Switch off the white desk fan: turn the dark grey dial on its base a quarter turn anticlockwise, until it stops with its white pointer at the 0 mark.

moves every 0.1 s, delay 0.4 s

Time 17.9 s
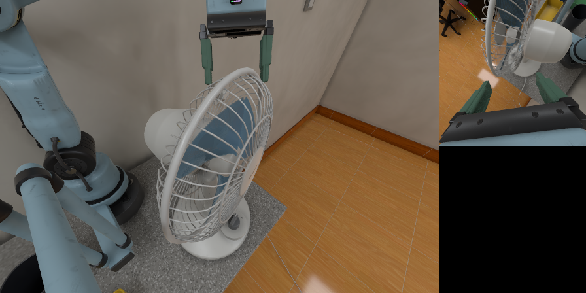C545 R507537329503586450400505504094

R517546499485491501500
R519545495484491501500
R520543492484491500500
R521541487484492500500
R522540483483493500500
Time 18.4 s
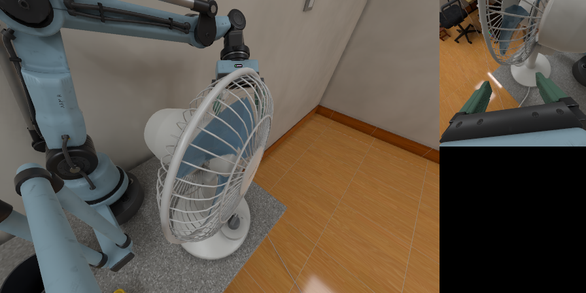C545 R512561332507570429401498487094

R522538478483495499500
R520536474483497498500
R518531470484499497500
R515525470486501497500
R510518475490501497500
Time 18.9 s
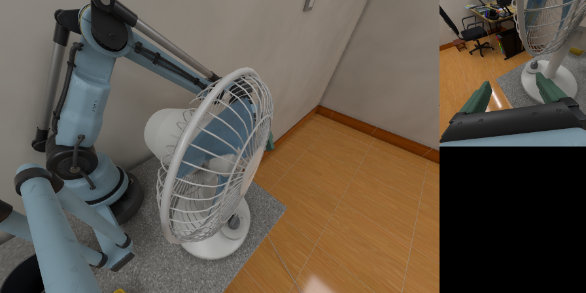C545 R523583326518545413404491475094

R506512481493501497500
R503506490496501498500
hold
R500500500
hold
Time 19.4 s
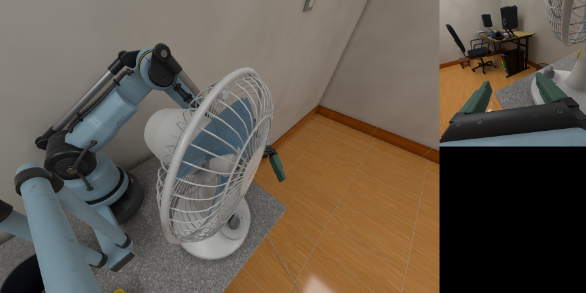C545 R530597311520522404403489477094

hold
R493502490499500500500
R487504480497499501500
R486505474496499501500
R490505474496499501500
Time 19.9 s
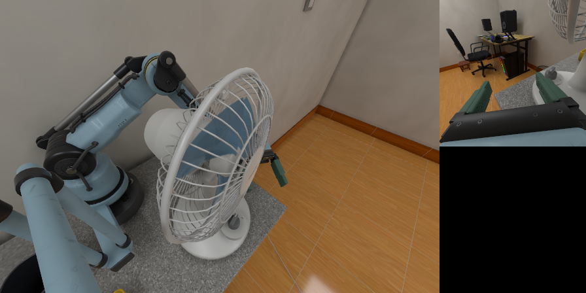C545 R531598310520519404403489478094

R495504479498500501500
R498503483
R499502488
R498502493
R497501498
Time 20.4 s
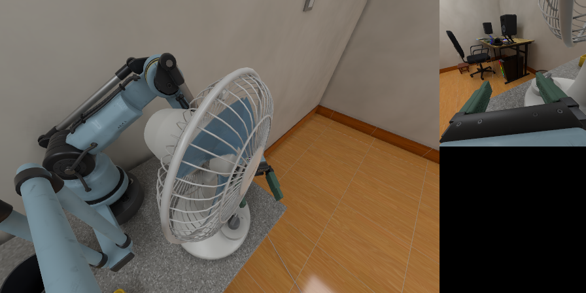C545 R526600299521514403403487477094

R496501500
R495500502
R494500502
R494500501
R495500500501500500500
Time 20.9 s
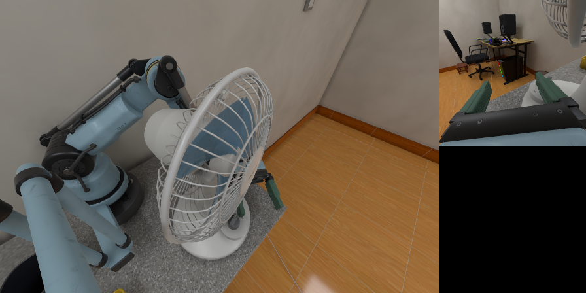C545 R525601295520514403403487478093

R495500500
R494500500
R494500499
R495500499501500500500
R497500499
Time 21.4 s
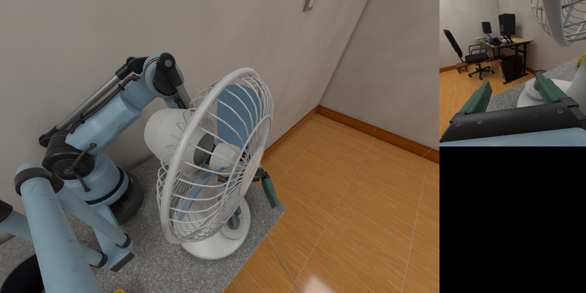C545 R522601296520515403403487478093

hold
hold
hold
hold
hold
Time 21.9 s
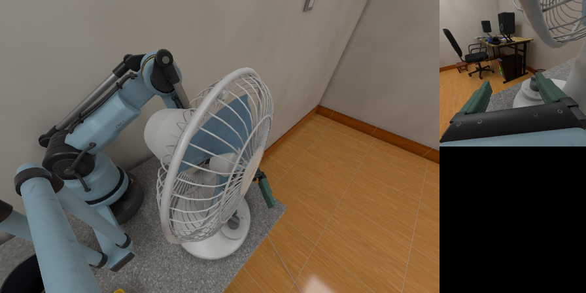C545 R520601295521516404404487477093

hold
hold
hold
R501499504500501501500
R502498509
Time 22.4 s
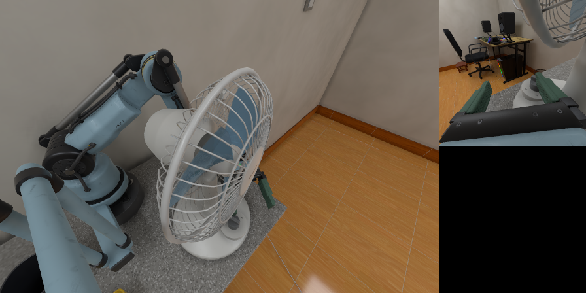C545 R520601295521516404404487477093

R503496516499501501500
R505494521498500500500
R513494524500500499500
R521495524503501498500
R522498519504501498500
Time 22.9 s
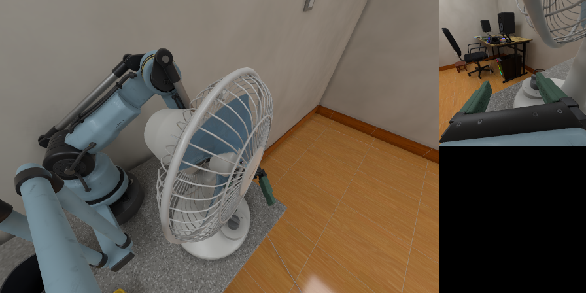C545 R520600298520516403403486478094

R518499513503500499500
R511500506
hold
hold
hold
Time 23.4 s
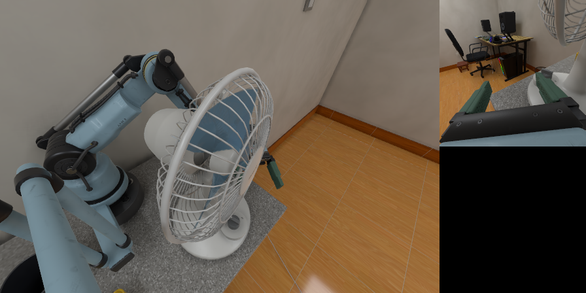C545 R529598309519518403403489479094

hold
hold
hold
hold
hold
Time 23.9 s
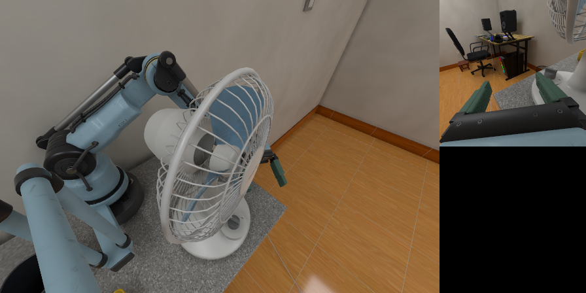C545 R530598310519519404403489479094

hold
hold
hold
hold
hold
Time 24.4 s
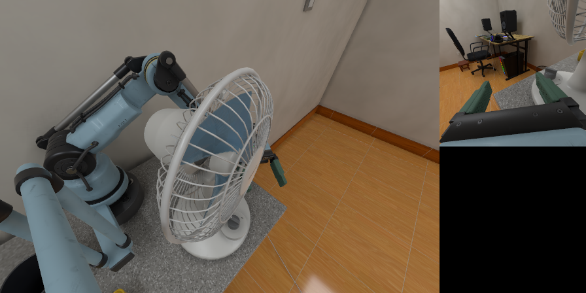C545 R530598310519519404403489478094

hold
hold
hold
hold
hold
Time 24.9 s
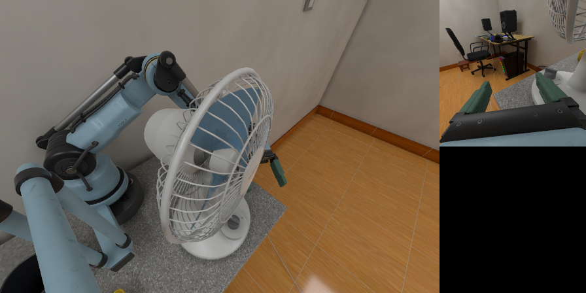C545 R530598310519519404403489478094

hold
hold
hold
hold
hold
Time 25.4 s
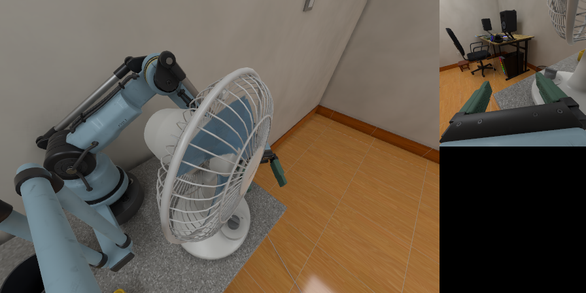C545 R530598310519519404403489478094

hold
hold
hold
hold
hold
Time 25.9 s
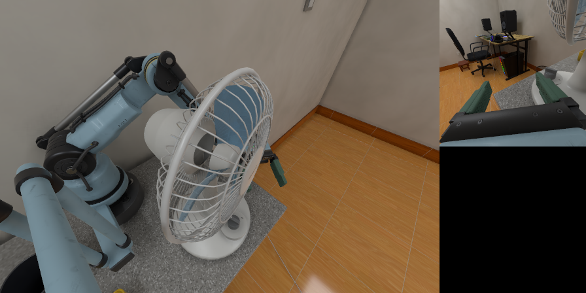C545 R530598310519519404403489478094

hold
hold
hold
hold
hold
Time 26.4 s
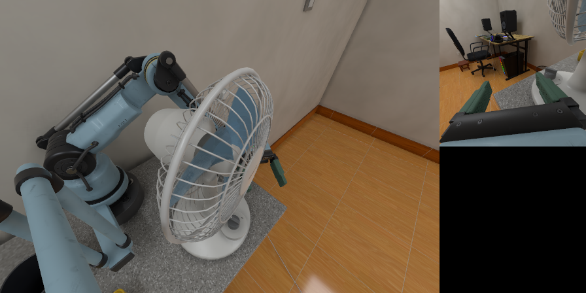C545 R530598310519519404403489478094

hold
hold
hold
hold
hold
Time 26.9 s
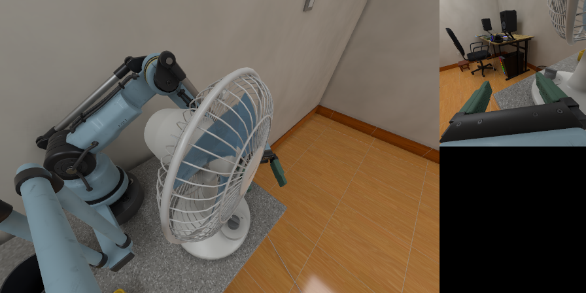C545 R530598310519519404403489478094

hold
hold
hold
hold
hold
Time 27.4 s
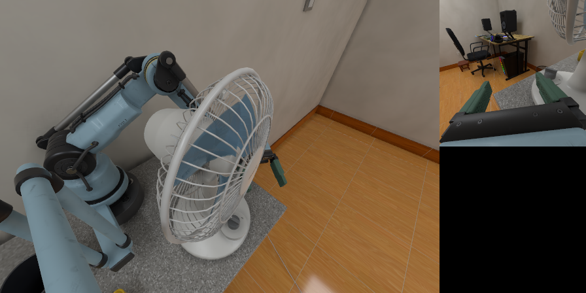C545 R530598310519519404403489478094

hold
hold
hold
hold
hold
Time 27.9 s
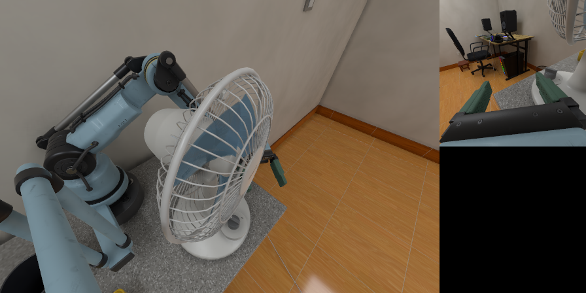C545 R530598310519519404403489478094

hold
hold
hold
hold
hold
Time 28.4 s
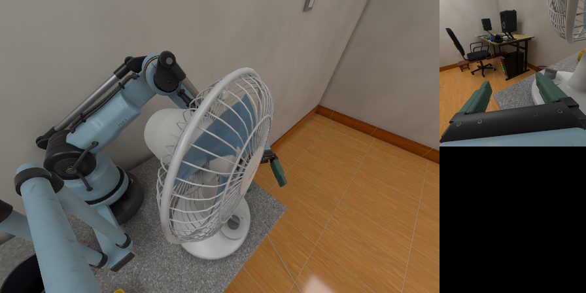C545 R530598310519519404403489478094

done
